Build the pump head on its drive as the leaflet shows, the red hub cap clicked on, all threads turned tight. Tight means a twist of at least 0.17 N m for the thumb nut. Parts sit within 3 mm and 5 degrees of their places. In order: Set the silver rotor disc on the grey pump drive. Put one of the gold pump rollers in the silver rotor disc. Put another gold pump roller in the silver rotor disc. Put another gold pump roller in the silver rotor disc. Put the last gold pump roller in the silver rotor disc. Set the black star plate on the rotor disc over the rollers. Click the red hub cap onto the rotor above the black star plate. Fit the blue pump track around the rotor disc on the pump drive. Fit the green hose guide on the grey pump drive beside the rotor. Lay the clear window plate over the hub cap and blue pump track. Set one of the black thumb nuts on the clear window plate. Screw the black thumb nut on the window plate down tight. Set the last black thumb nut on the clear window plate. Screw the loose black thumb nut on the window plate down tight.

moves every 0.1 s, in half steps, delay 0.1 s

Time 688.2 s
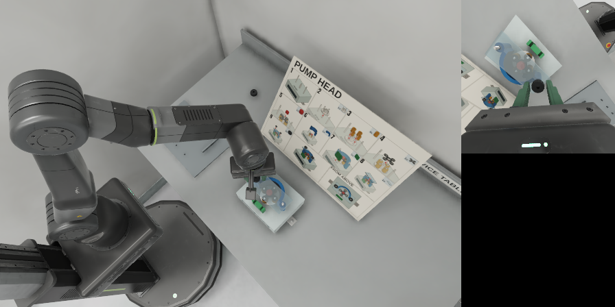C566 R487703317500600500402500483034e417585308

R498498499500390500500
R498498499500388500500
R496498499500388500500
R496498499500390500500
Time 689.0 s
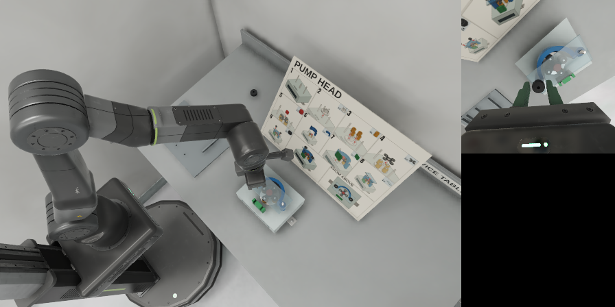C566 R487703317500600500517500401034e417585308

R498500499500390500500
R498500501500390500500
R496498501501390498500
R496498499501390498500
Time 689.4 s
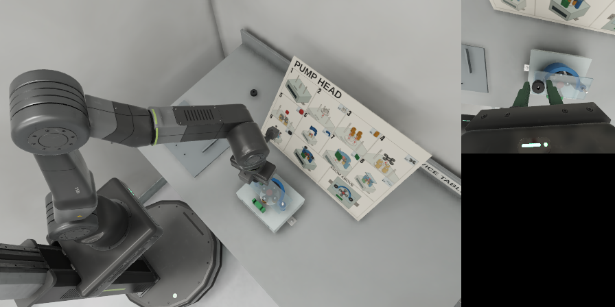C566 R487704317500600500589500455034e417585309

R498498499500390500500
R498498499500388500500
R498498499500388500500
R498498499500390500500
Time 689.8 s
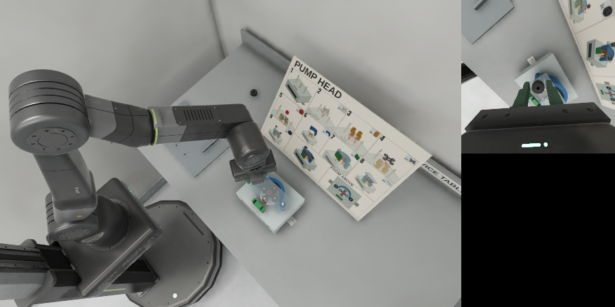C566 R487703317500600500593500536034e417585308

R498498499500390500500
R496498499501390498500
R496498499501390498500
R498498501500396500480
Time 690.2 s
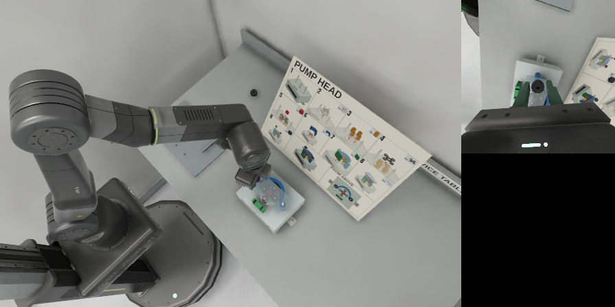C566 R487703317500600500536500593034e417585308

R498500501500434500500
R498500499500474500500
hold
hold
